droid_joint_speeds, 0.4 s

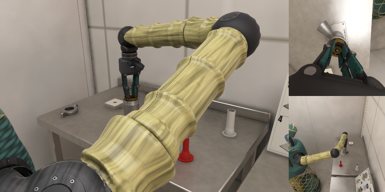R joints 115 34 66 88 -68 -82 18, 825 -153 170, 0 2 -100, -49 87 2, 22. Torso joints 604. Base. Camera -162 -363 545, 92 14 -36, 14 -99 -3

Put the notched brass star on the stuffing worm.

[-0.02, 0.00, -0.02, 0.01, -0.01, 0.04, 0.01, 0.89, 0.000, 0.000, 0.000, 0.000]
